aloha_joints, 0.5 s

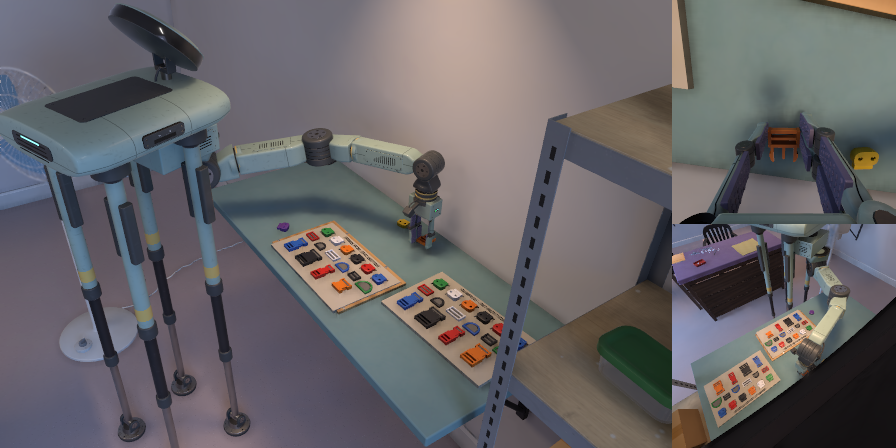R joints 39 98 89 50 85 95 101, 522 -610 37, 0 -1 -100, 17 98 -1, 39. Torso joints 558. Base. Camera -766 -1286 1042, 66 51 -55, 61 -79 0
[0.678, 1.704, 1.555, 0.876, 1.482, 1.661, 1.756, 0.32, 0.558, 0.000, 0.000, 0.000]

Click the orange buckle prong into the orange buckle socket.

[0.613, 1.750, 1.492, 1.283, 1.424, 1.689, 1.450, 0.01, 0.558, 0.000, 0.000, 0.000]
